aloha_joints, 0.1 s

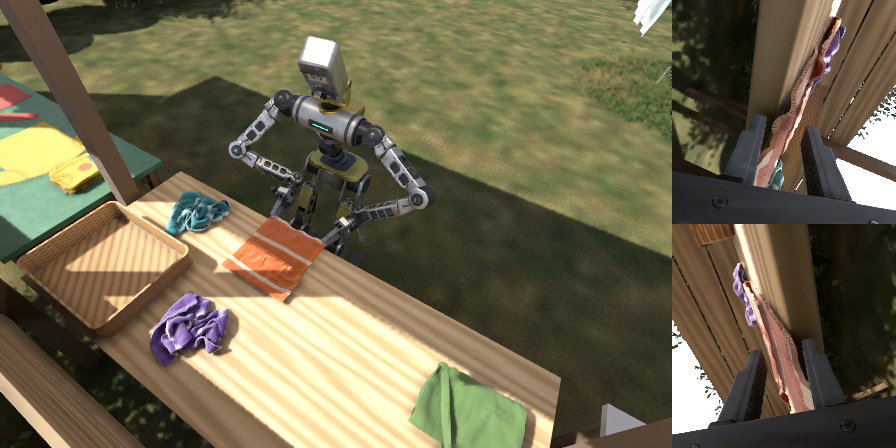R joints 49 29 -120 117 -41 -96 23, 369 -66 814, 96 14 -24, -25 0 -97, 32. L joints 46 66 -116 120 -69 -60 42, 368 203 813, 91 -34 -23, 25 0 97, 32. Torso joints 404. Base. Camera 1120 651 1936, -58 -31 -75, -53 85 6
[0.800, 1.149, -2.025, 2.099, -1.201, -1.050, 0.733, 0.29, 0.858, 0.504, -2.094, 2.042, -0.721, -1.668, 0.396, 0.29, 0.404, 0.000, 0.000, 0.000]

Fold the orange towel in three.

[0.798, 1.152, -2.026, 2.101, -1.204, -1.052, 0.733, 0.25, 0.856, 0.503, -2.095, 2.043, -0.724, -1.671, 0.394, 0.25, 0.404, 0.000, 0.000, 0.000]
